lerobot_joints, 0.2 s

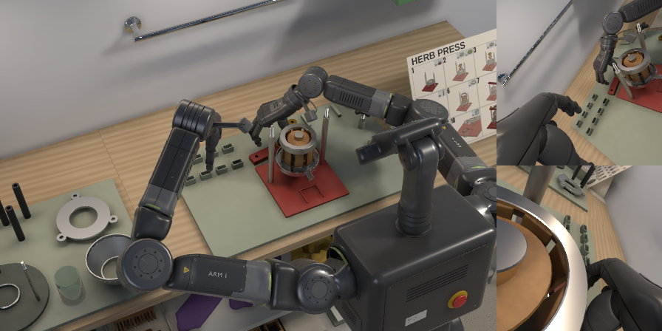R joints 90 13 -76 58 96 -60 -31, 632 29 52, 2 5 -100, 33 94 5, 43, tips 15 18 124, 24 76 125, 6 76 125, -10 40 66, -21 39 60. L joints 143 66 -102 109 107 -75 16, 457 263 284, 0 0 -100, -87 49 0, 88, tips 15 4 125, 24 -97 126, 7 -102 126, -10 -40 66, -22 -39 60. Torso joints 191. Base. Camera -571 635 1434, 61 -28 -74, -42 -91 -1
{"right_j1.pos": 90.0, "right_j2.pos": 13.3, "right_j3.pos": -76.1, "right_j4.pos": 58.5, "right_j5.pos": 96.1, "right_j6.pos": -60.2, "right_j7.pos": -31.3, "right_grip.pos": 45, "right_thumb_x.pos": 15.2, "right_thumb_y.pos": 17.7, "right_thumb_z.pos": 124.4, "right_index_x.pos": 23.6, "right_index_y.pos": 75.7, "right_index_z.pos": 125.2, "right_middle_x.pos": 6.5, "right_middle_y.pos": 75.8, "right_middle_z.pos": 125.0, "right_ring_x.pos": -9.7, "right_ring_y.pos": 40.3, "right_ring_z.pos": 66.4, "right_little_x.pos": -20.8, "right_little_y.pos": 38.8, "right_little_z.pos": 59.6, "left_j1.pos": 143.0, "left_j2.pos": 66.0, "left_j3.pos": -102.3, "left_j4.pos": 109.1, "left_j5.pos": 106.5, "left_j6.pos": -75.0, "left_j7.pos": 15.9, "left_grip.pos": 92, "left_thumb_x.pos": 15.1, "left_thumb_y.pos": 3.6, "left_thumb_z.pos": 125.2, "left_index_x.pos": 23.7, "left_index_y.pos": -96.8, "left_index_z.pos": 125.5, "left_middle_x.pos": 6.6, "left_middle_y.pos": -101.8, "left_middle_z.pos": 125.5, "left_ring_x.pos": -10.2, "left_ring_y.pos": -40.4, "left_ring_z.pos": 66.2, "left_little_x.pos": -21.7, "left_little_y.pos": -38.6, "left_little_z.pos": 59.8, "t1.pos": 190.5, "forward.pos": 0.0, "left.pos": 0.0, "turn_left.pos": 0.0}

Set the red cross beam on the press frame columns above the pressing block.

{"right_j1.pos": 89.1, "right_j2.pos": 13.2, "right_j3.pos": -76.1, "right_j4.pos": 58.2, "right_j5.pos": 95.8, "right_j6.pos": -59.6, "right_j7.pos": -31.8, "right_grip.pos": 45, "right_thumb_x.pos": 15.3, "right_thumb_y.pos": 17.7, "right_thumb_z.pos": 124.4, "right_index_x.pos": 23.5, "right_index_y.pos": 76.1, "right_index_z.pos": 125.3, "right_middle_x.pos": 6.5, "right_middle_y.pos": 75.9, "right_middle_z.pos": 125.0, "right_ring_x.pos": -9.8, "right_ring_y.pos": 40.8, "right_ring_z.pos": 66.0, "right_little_x.pos": -20.5, "right_little_y.pos": 39.2, "right_little_z.pos": 58.8, "left_j1.pos": 143.0, "left_j2.pos": 66.0, "left_j3.pos": -102.3, "left_j4.pos": 109.1, "left_j5.pos": 106.5, "left_j6.pos": -75.0, "left_j7.pos": 15.9, "left_grip.pos": 74, "left_thumb_x.pos": 15.2, "left_thumb_y.pos": -5.1, "left_thumb_z.pos": 124.2, "left_index_x.pos": 23.7, "left_index_y.pos": -85.5, "left_index_z.pos": 125.5, "left_middle_x.pos": 6.5, "left_middle_y.pos": -90.7, "left_middle_z.pos": 125.5, "left_ring_x.pos": -10.2, "left_ring_y.pos": -40.5, "left_ring_z.pos": 66.2, "left_little_x.pos": -21.4, "left_little_y.pos": -38.6, "left_little_z.pos": 59.9, "t1.pos": 190.5, "forward.pos": -0.1, "left.pos": -0.1, "turn_left.pos": 0.0}
